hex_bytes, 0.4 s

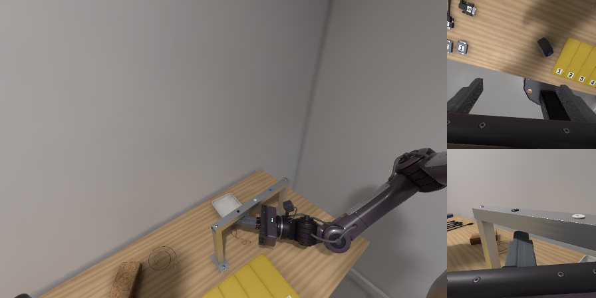R 18 529 404, -98 -5 18, 18 0 98, 0. L -217 327 30, 0 100 0, 68 0 73, 110. Base. Camera 671, -2 55 84, 100 4 0

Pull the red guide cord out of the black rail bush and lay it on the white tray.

8387EC7CC7F67FE7F8DAB800800800800800800000800800800
